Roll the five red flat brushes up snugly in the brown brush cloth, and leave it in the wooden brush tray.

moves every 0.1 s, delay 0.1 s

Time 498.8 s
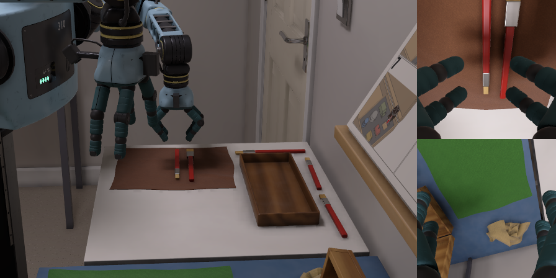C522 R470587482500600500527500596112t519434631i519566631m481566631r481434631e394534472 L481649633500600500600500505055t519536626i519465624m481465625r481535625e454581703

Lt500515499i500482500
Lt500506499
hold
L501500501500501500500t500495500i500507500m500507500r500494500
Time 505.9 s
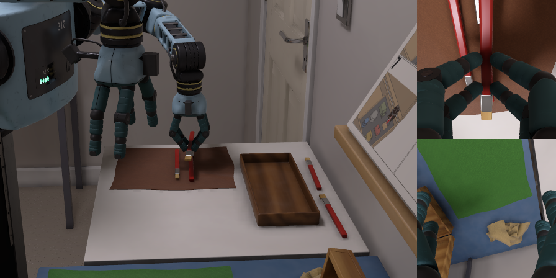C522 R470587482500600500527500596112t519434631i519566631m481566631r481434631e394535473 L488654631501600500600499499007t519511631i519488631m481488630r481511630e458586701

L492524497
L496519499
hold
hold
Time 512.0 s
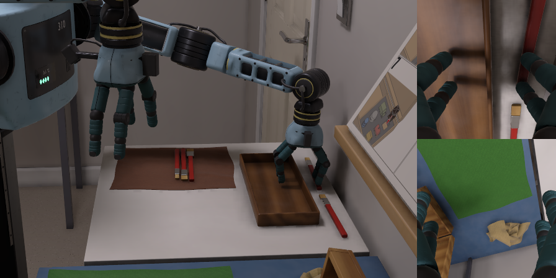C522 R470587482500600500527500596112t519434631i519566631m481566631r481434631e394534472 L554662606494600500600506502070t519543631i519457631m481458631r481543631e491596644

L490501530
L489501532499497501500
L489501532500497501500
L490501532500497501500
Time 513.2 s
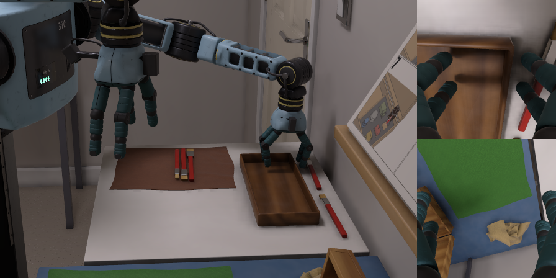C522 R470587483500600500527500596112t519434631i519566631m481566631r481434631e394535472 L547661629494600499599507509070t519543631i519457631m481458631r481543631e485597668

hold
hold
hold
hold
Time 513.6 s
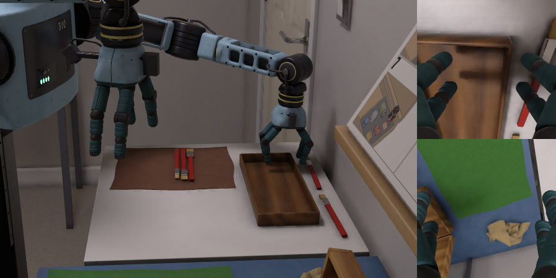C522 R470587482500600500527500596112t519434631i519566631m481566631r481434631e394535472 L547659629493600500599507509070t519543631i519457631m481458631r481543631e485597668

hold
hold
L499499500
hold
L499499499
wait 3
L501499496500502500500t500503500i500497500m500496500r500503500
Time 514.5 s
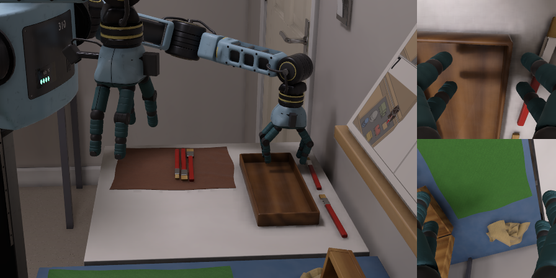C522 R470587482500600500527500596112t519434631i519566631m481566631r481434631e394535472 L547659628493600500599507509070t519543631i519457631m481458631r481543631e485597668

L503499491500505500500
L505499485500510500500m500497500
L507499479500514501500
L509499473500517501500
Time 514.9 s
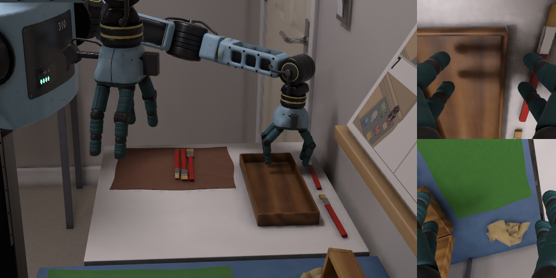C522 R470587482500600500527500596112t519434631i519566631m481566631r481434631e394535472 L548659626493600500600507503075t519546631i519455631m481454631r481546631e486597665

L511499468500518501500
L512499466500519500500
L512499465500519500500
L511498467500519500500
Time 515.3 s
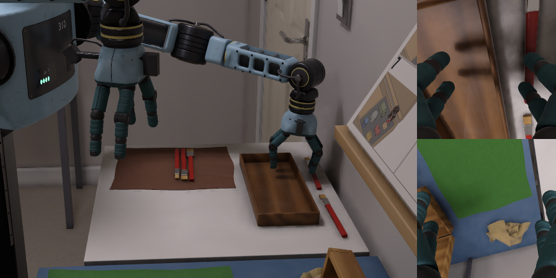C522 R470587482500600500527500596112t519434631i519566631m481566631r481434631e394534472 L552659616492600501598508484075t519546631i519454631m481454631r481546631e489596655

L510498471500519500500
L508498476501519500500
L506498481500518500500
L503499488500513500500
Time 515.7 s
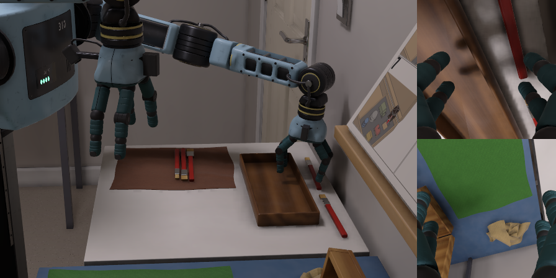C522 R470587482500600500527500596112t519434631i519566631m481566631r481434631e394534472 L555659607491600503593509465075t519546631i519454631m481454631r481546631e491593640

hold
L499499499500503499500
hold
hold
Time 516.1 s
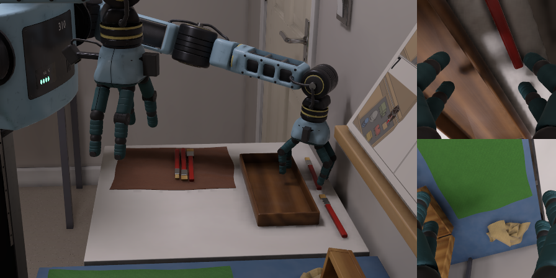C522 R470587482500600500527500596112t519434631i519566631m481566631r481434631e394535472 L556658605492600504590509456075t519546631i519454631m481454631r481546631e491592633

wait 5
L498500502
hold
hold
hold
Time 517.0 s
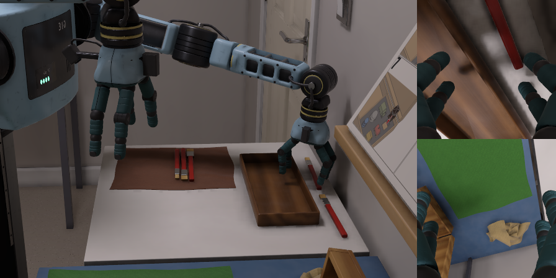C522 R470587482500600500527500596112t519434631i519566631m481566631r481434631e394535472 L556659605492600504590509456075t519546631i519454631m481454631r481546631e491592634

L498503501
L497508501
L497511501
L497511501
L498509501500500500500
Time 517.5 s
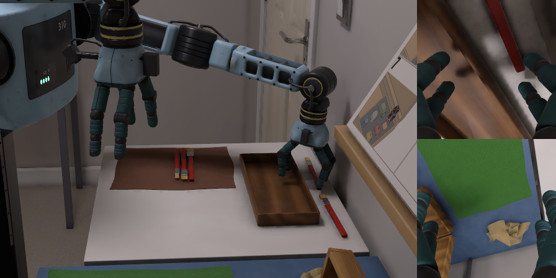C522 R470587482500600500527500596112t519434631i519566631m481566631r481434631e394535472 L556661605492600504590509456075t519546631i519454631m481454631r481546631e491593634

L497507503
L497504508
L495502514500499500500
L494500519500498500500
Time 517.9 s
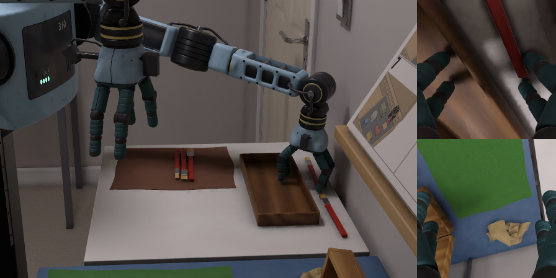C522 R470587482500600500527500596112t519434631i519566631m481566631r481434631e394535472 L556663605492600504590509456075t519546631i519454631m481454631r481546631e491594633

L494500521500497500500
L494499522500496500500
L494499521500495500500
L494499521500495500500
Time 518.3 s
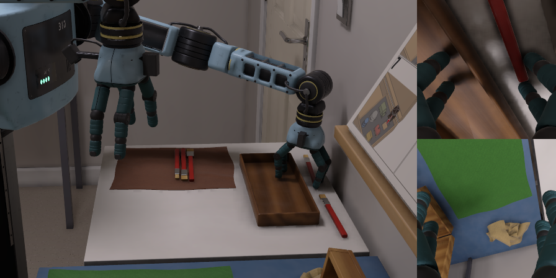C522 R470587482500600500527500596112t519434631i519566631m481566631r481434631e394535472 L555663611492600504591509459075t519546631i519454631m481454631r481546631e491595642

L494499521500496500500
L494499522500496500500
L494499522500496500500
L494500522500495500500
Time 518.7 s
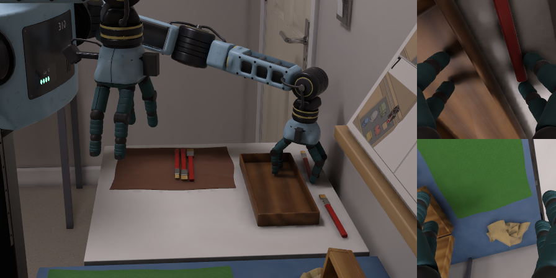C522 R470587482500600500527500596112t519434631i519566631m481566631r481434631e394535472 L553663617492600504593509463075t519546631i519454631m481454631r481546631e490596650

L495499520
L496497513500497500500
L498493506
L499488501
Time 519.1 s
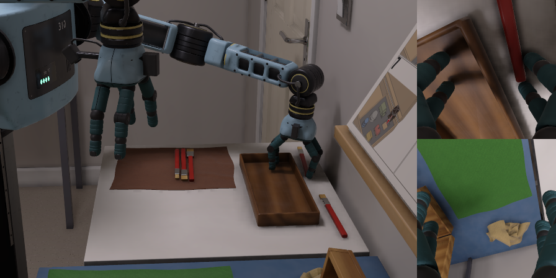C522 R470587482500600500527500596112t519434631i519566631m481566631r481434631e394535472 L552663623492600504594509467075t519546631i519454631m481454631r481546631e489596656

L499482499500498500500
L499476499499494499500
L499471502499490498500
L501474514499487497500
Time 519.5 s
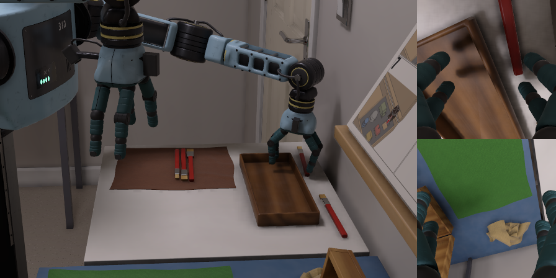C522 R470587482500600500527500596112t519434631i519566631m481566631r481434631e394535472 L552659623492600503595509469075t519546631i519454631m481454631r481546631e489595658

L503481528500486497500
L504490539500485497500
L505496545499485497500
L505500545499485497500
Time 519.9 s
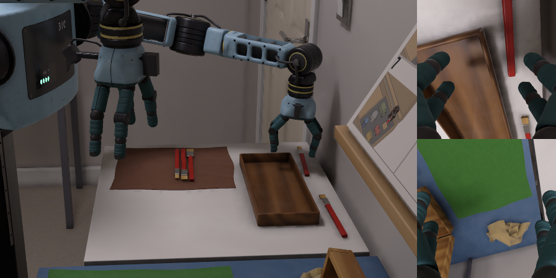C522 R470587482500600500527500596112t519434631i519566631m481566631r481434631e394535472 L552653628494600502598506481075t519546631i519454631m481454631r481546631e487593664

L505501541499485497500
L503501534500485497500
L503501527500486497500
L501500518500490497500
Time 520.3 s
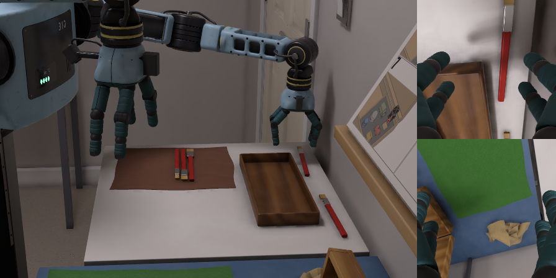C522 R470587483500600500527500596112t519434631i519566631m481566631r481434631e394535472 L554653642498600500600502499075t519546631i519454631m481454631r481546631e485592671

L500500509500494498500
hold
hold
hold
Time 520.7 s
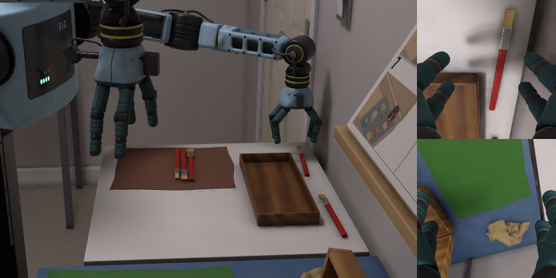C522 R470587483500600500527500596112t519434631i519566631m481566631r481434631e394535472 L555653647500600500600500508075t519546631i519454631m481454631r481546631e483592674

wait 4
L500499499
hold
hold
hold
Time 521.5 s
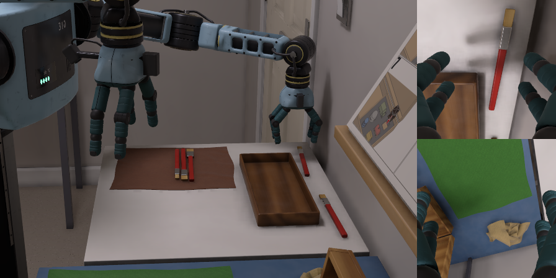C522 R470587482500600500527500596112t519434631i519566631m481566631r481434631e394535472 L555653646500600500600500508075t519546631i519454631m481454631r481546631e483592674

hold
L499505501t500495500i500505500m500505500r500495500
L499511501
L499517501
L500520501i500503500m500503500r500497500
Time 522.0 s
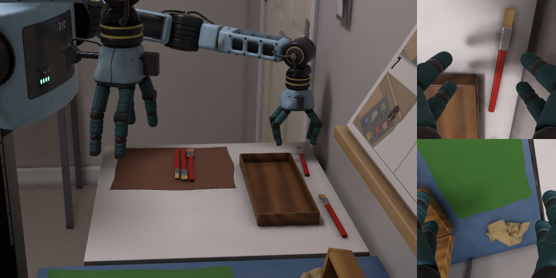C522 R470587482500600500527500596112t519434631i519566631m481566631r481434631e394535472 L555655646500600500600500508068t519542631i519458631m481458631r481543631e483593673

L500520501t500494500i500509500m500509500r500491500
L500519501t500498500i500503500m500503500r500497500
L499517501t500499500i500499500m500499500r500500499
L499515501t500502500i500497500m500497500r500503500
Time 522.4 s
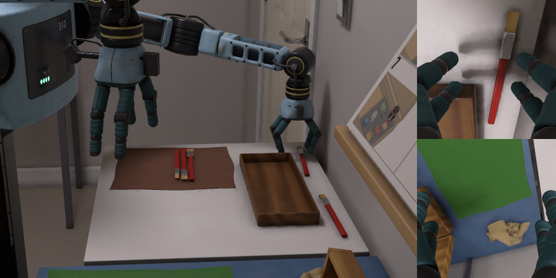C522 R470587482500600500527500596112t519434631i519566631m481566631r481434631e394535472 L556661647500600500600500508059t519538631i519463631m481463631r481537631e484595672

L500511501
L500508501
L500505500
L499503500
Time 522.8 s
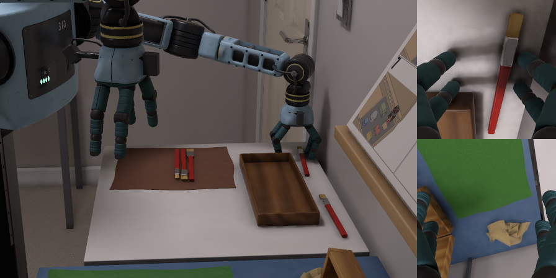C522 R470587482500600500527500596112t519434631i519566631m481566631r481434631e394535472 L556665647500600500600500508063t519540631i519461631m481461631r481540631e484596671

hold
Li500499500m500499500
hold
hold
Lt500495500i500505500m500505500r500495500
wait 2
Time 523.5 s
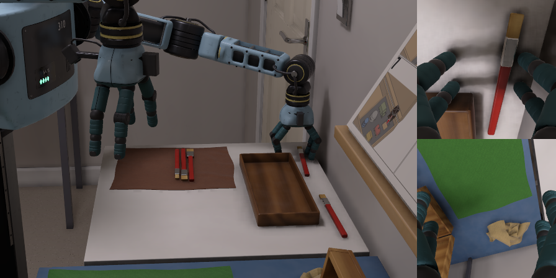C522 R470587482500600500527500596112t519434631i519566631m481566631r481434631e394534472 L556665647500600500600500508063t519540631i519461631m481461631r481540631e484596670

Lt500495500i500505500m500505500r500495500
Lt500495500i500505500m500505500r500495500
Lt500495500i500505500m500505500r500495500
Lt500495500i500505500m500505500r500495500
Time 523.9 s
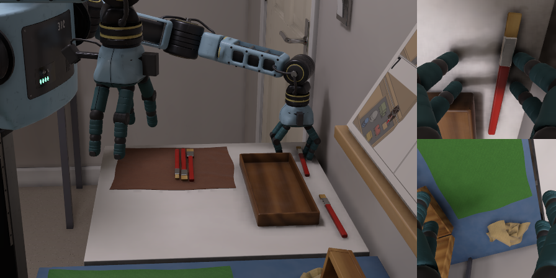C522 R470587482500600500527500596112t519434631i519566631m481566631r481434631e394534472 L556665647500600500600500508054t519534631i519464631m481464631r481535631e484596670

Lt500495500i500505500m500505500r500495500
Lt500495500i500505500m500505500r500495500
Lt500495500i500499500m500505500r500495500
Lt500495500i500499500m500505500r500495500
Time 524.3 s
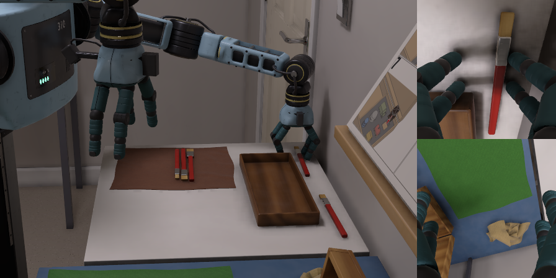C522 R470587482500600500527500596112t519434631i519566631m481566631r481434631e394534472 L556665647500600500600500508046t519530631i519467631m481467631r481530631e484596670

Lt500495500m500505500r500495500
Lt500495500m500505500r500494500
Lt500494500m500505500r500494500
Lt500494500m500505500r500494500
